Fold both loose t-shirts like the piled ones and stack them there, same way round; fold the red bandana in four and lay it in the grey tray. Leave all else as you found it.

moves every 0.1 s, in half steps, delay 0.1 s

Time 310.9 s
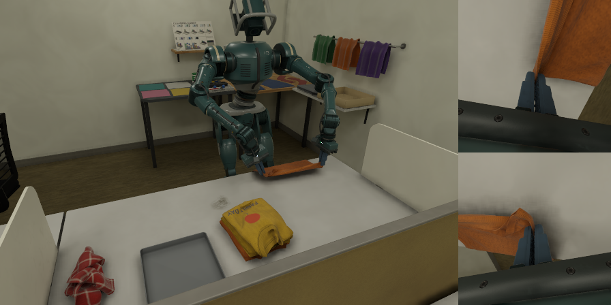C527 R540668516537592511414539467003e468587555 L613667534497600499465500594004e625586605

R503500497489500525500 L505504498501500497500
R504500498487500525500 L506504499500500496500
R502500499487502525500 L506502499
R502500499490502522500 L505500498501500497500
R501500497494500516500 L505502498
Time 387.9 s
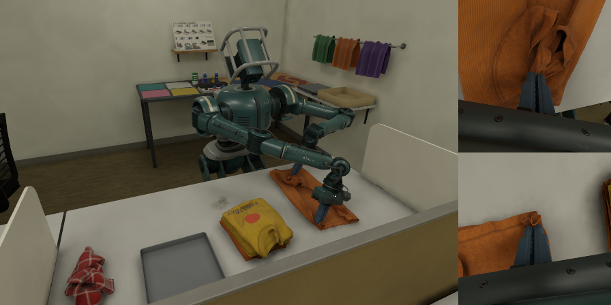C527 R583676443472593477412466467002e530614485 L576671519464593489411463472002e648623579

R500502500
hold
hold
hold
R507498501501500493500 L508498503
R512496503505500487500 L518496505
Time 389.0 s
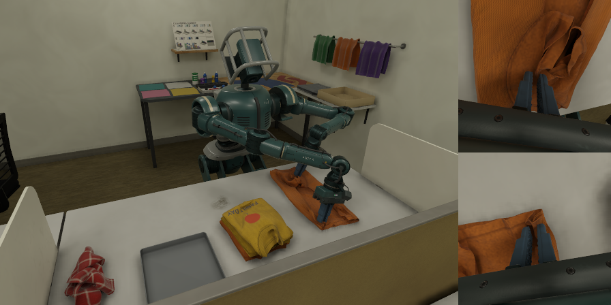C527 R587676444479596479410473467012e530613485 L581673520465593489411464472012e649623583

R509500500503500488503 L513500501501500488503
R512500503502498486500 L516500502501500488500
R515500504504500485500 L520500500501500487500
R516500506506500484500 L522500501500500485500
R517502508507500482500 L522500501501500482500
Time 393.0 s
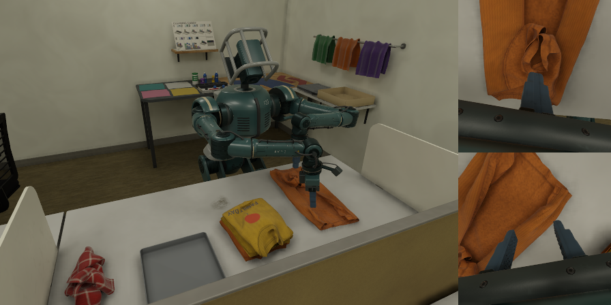C527 R581661456517599499472504404055e497607463 L576658514500600500403500474000e640613552

R486510508498468501505 L471508489e482510473
R488510508498468501500 L473508488e479506472
R490512507499470503500 L475510489e483504477
R492514506499468503503 L476510491
R492516508498468501505 L478512490
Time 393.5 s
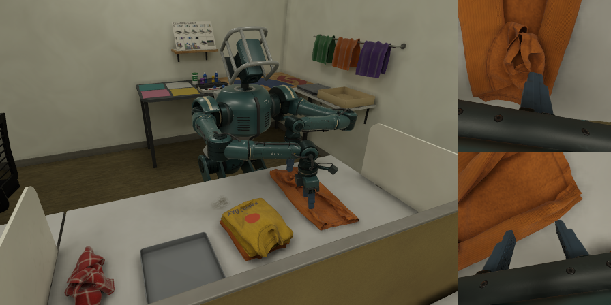C527 R577664458515599502504502400063e494608463 L568660510500600500403500474000e635614545

R494518505498468501500 L481514491
R497518503498470501500 L482518493
R499528503498480501500 L485528496
R498536501498492501500 L489536496
R500538500500498500500 L494538496
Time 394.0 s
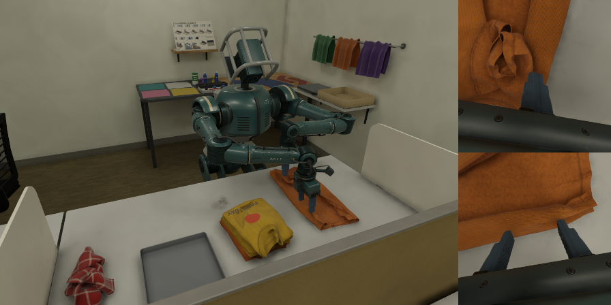C527 R576669459514599504528500404065e494611463 L564665509500600500403500474000e631617540

R500532500 L495534498
R500520500 L496520500
hold
L500500500
hold
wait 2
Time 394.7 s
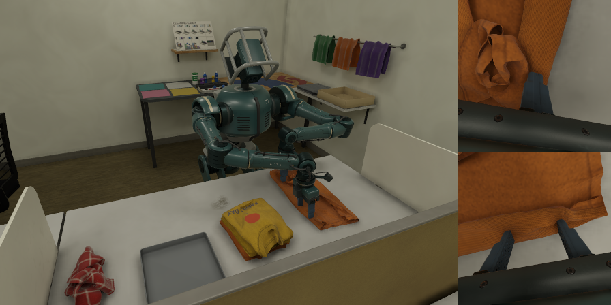C527 R576675459514599504528500404065e494614463 L562672508500600499403500474000e630620540

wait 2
R500502500
R500504500
R500506500
hold
R501506502
R503506501
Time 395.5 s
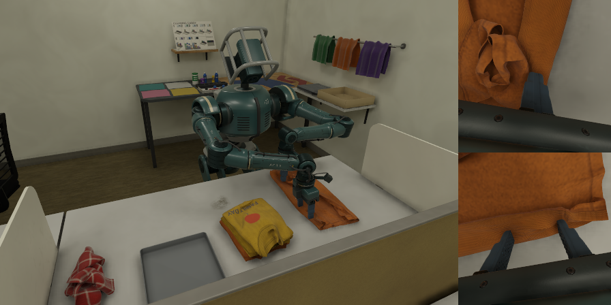C527 R576676459514599504528500404065e494615463 L562672508500600499403500474000e630620540

R502506499
R500506500
R500506500
hold
R500504500
hold
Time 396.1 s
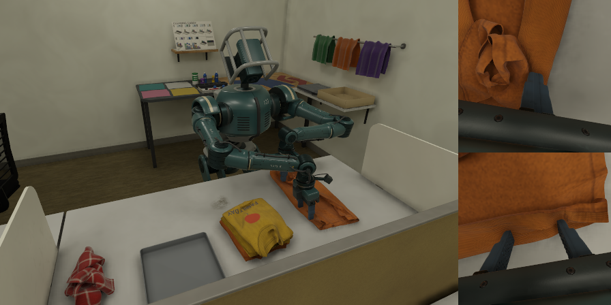C527 R576677459514599504528500404065e494616463 L562672508500600499403500474000e630620540

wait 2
L504506509502500499500
L508512518
L513514520
L519510518
L522506514
L525502511
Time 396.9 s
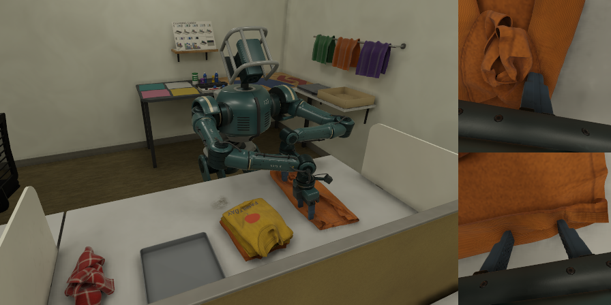C527 R576677459514599504528500404065e494616463 L565674512500600500403500474000e633622543

L526500510501500502500
L529500511
L529500511
L528500509
L530500509
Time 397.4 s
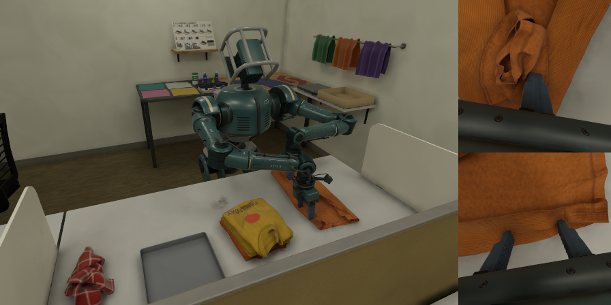C527 R576677459514599504528500404065e494616463 L572674515500600500404500474000e638621551

L533500510
L533500510
L530500509
L530500509
L531500510
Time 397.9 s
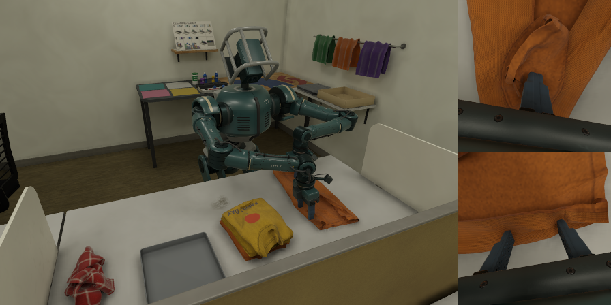C527 R576677459514599504528500404065e494616463 L580674517500600500404500474000e643620559

L533502510
L532502508
L532502508
L530500509
L530500509
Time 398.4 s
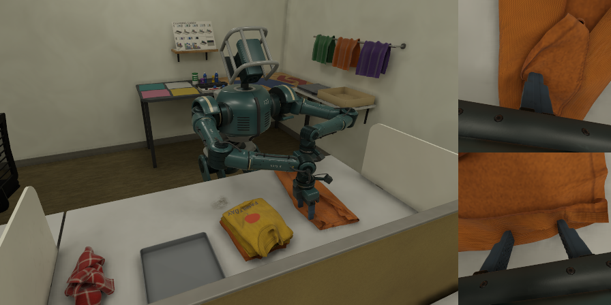C527 R576677459514599504528500404065e494616463 L589674520500600500404500474000e646619568

L532498508
L530492509
L526484504
L520466496
L515450485e503470497
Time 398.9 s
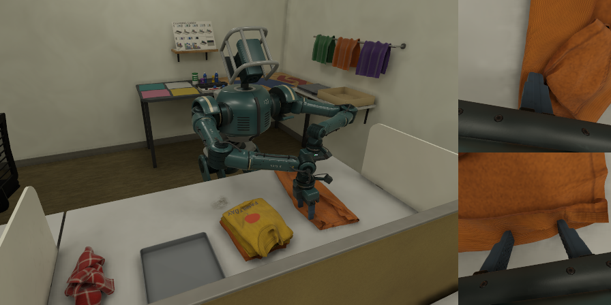C527 R576677459514599504528500404065e494616463 L597673522500600500403500474000e649617576

L508438473
L501438467
L498460477
hold
L502500499
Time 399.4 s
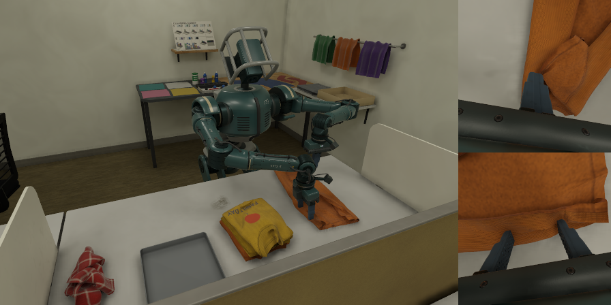C527 R576677459514599504528500404065e494616463 L598659516500600500403500474000e648611572

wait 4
L502502499
hold
hold
hold
R500500500 L503498497500506500500
R497496499500500500497 L509496490498514501510
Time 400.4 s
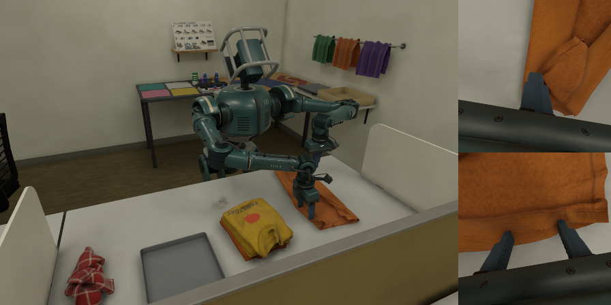C527 R576677459514599504528500404065e494616463 L599659516500600500403500474000e648611572

R497490499 L512494484496524502507
R497484497 L515494480496530502509
R497480499 L516494477496532502500
R497482499500500500497 L515494474497532503500
R499484498 L515496474497532503500
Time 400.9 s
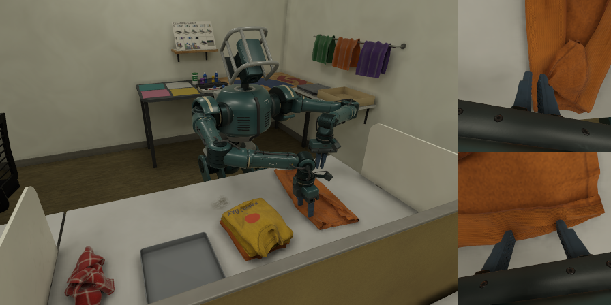C527 R576674459514599504528500404062e493614463 L602658512499600498400499495010e648611572

R498484496 L514496472496532502505
R498484496 L513498470496532502500
R501484497 L512498468496532502503
R501486497 L512498468496532502500
R501490497501500502497 L514498468495532502503
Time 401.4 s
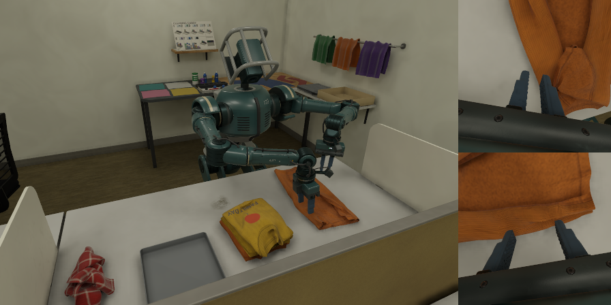C527 R575670458514599504528500404059e493612462 L606657504496600496403497525018e648611569

R498492496 L513500466495532502500
R500492496500500500496 L513500466496530502503
R500492496 L512500464496530502500
R500494496 L512500464496532502500
R502494495 L513500461496532502500
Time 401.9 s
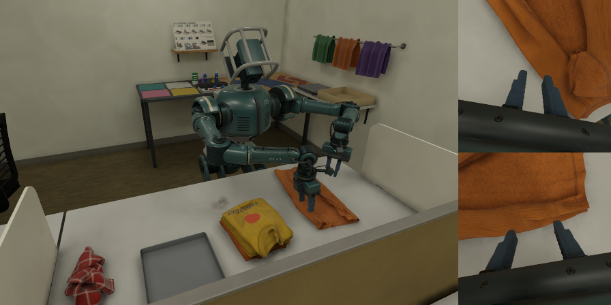C527 R575667457514599504528500404055e493611462 L609656495492600494415496552024e646612565

R504496494500500500494 L512502458496530502504
R506496493 L510504454496528502500
R506498489499500498497 L511504451496528502500
R507498486501500497500 L510506448496528502500
R508498483501500497497 L508508444496528502504
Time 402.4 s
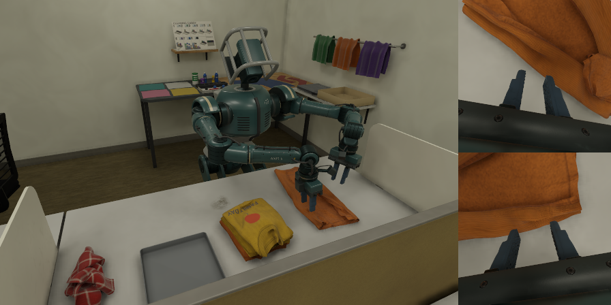C527 R577666455515599504528500404046e494611463 L613657482489599494434497575028e643612557

R509498481 L507510442496528502500
R511498480500500500497 L507510442496528502500
R511498480 L506512445496526502500
R511498480499500498497 L504514446496526502504
R510498478 L503516448496528502500
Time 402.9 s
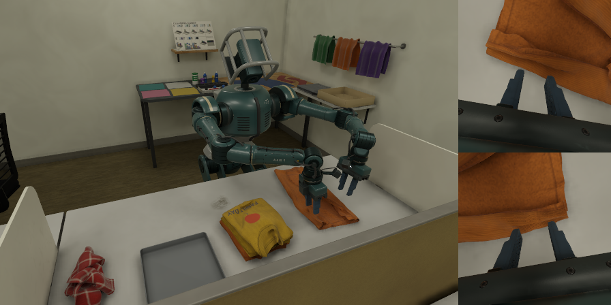C527 R579666450515599505528500404037e497611464 L614660467485599495455498589035e635613545

R513500479 L502516451496528502500
R513506481 L502522455496520502500
R512512484 L501528462
R511514486 L498530470
R509514490 L499524478499502498500
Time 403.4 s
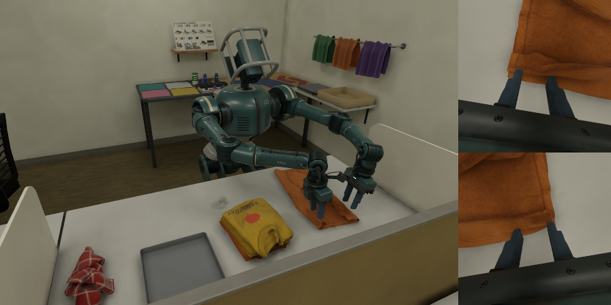C527 R582667445516599505528500404037e502612465 L615665456483598496471499596036e625614533

R505510496 L499514487
hold
hold
R499500498502500499500
hold
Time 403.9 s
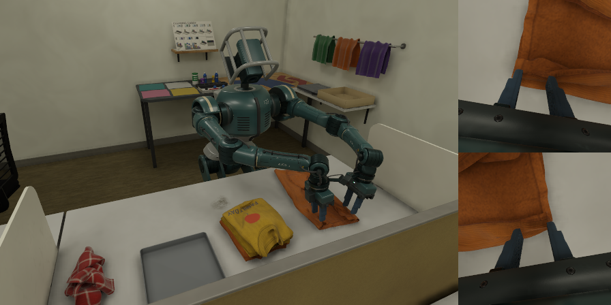C527 R583669444516599504528500404037e503613466 L614668453484599495472500596036e621615531

R500500500
hold
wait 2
R503498501 L500498500
hold
hold
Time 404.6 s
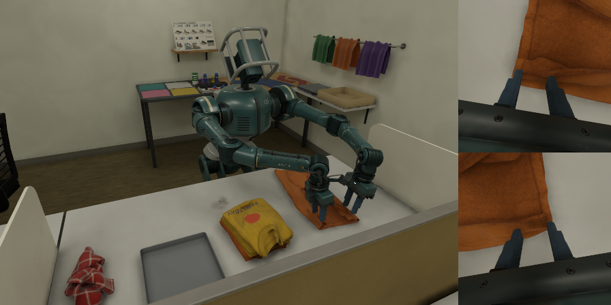C527 R583669444516599505528500404037e504613466 L615668453484599495472500596036e621615531

hold
R499506498 L502506499
R499512498 L502512499
R500518500 L501518497
R500520500e498500501 L501520497
R499522498499500498500e499502498 L503522497
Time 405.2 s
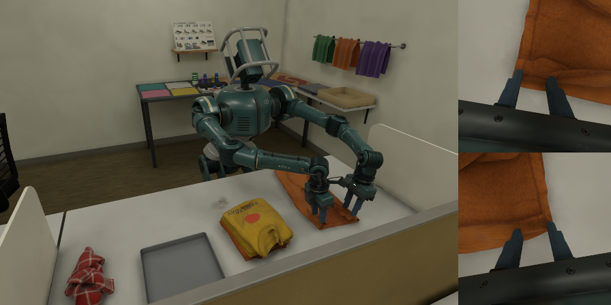C527 R583671444516599505528500404037e504614466 L615671453484599495472500596036e621616530

R501520497e500508500 L503522497499500503500
R499518498 L502518495
R502512499500500500497 L501512497
R499508498498500501508 L499508498
hold
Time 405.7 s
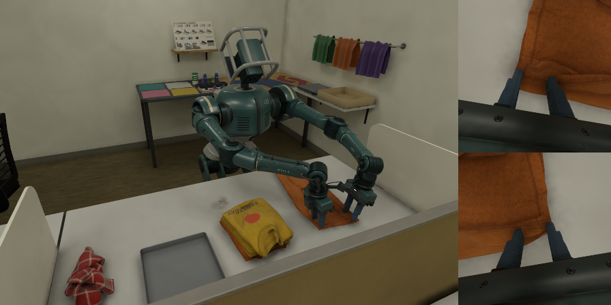C527 R583676443517598505528500404034e504615467 L615675452483598495472500596036e619618529

R500500500500500500500
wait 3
R500502500
R500504500 L500504500
R500508500 L500506500
R503508501 L500508500
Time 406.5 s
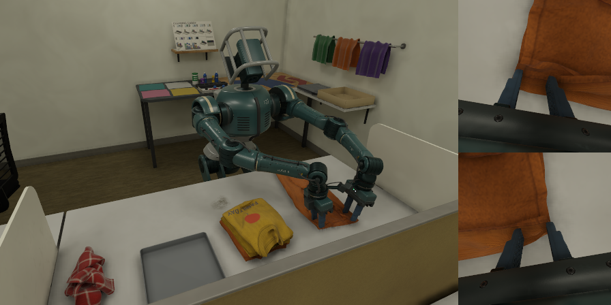C527 R583676443517598504528499404035e504616467 L615676452483598495472500596036e619618529

R503506501 L497506499
R500506500 L498506501
R500506500
L500506500
R500506500
R500508500 L500508500
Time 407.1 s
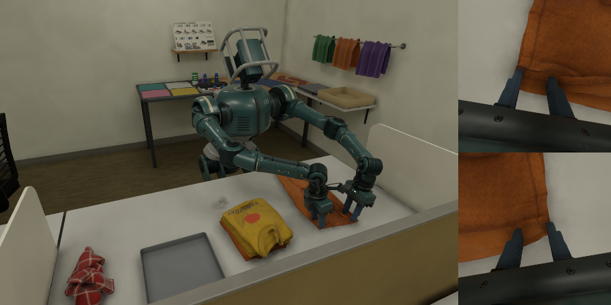C527 R584677443517598504528499404035e504616467 L615676452483598495472500596036e619619529

hold
hold
R501508502500500500496 L498508501502500499495
L499508503
R499508503500500500495 L498508505500500500496
R498508505 L498508505
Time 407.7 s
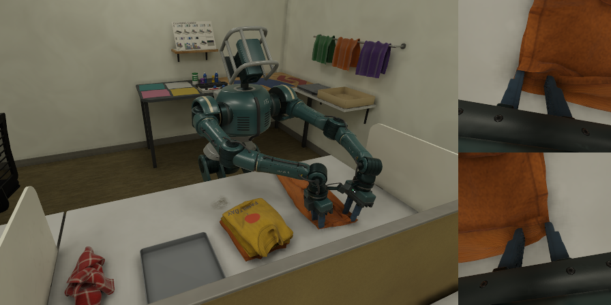C527 R584677444517598505528499404027e504616467 L615676452483598495472500596028e619619529

R498508505500500500496 L498508505501500502495
R498508505 L498508505503500501500
R497508503501500502496 L499508507503500501495
R498508505 L499508507
R498508505500500500496 L499508507502500499496
